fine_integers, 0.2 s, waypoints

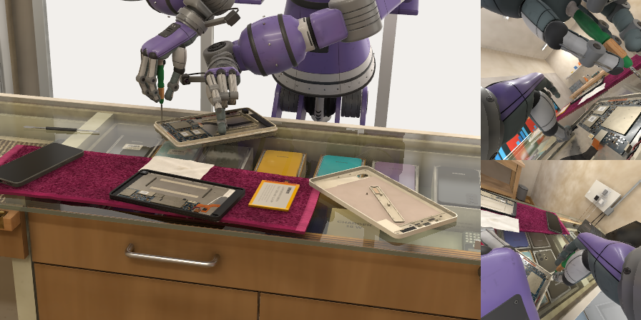R 590 -242 65, 11 -6 -99, 69 -71 12, 14, tips 15 33 125, 24 62 125, 6 61 126, -10 40 63. L 645 -115 45, 72 25 -64, -65 -9 -76, 45, tips 13 -6 122, 15 -90 124, 7 -44 74, -10 -40 66. Camera 1964 187 538, -90 -18 -39, -20 98 2
58999,-24202,6489,28200,11467,1146,1367,1478,3282,12461,2365,6166,12529,594,6132,12582,-974,3988,6274,64487,-11486,4479,-18122,14771,-5698,4525,1265,-637,12160,1472,-8960,12432,662,-4364,7402,-980,-4031,6567

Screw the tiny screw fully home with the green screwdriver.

59018,-24298,6289,27267,13665,1259,1343,1500,3303,12462,2416,6094,12525,591,6178,12580,-974,4010,6567,64513,-11503,4436,-18109,14770,-5702,4713,1287,-449,12149,1512,-8954,12424,663,-4345,7360,-980,-4048,6573
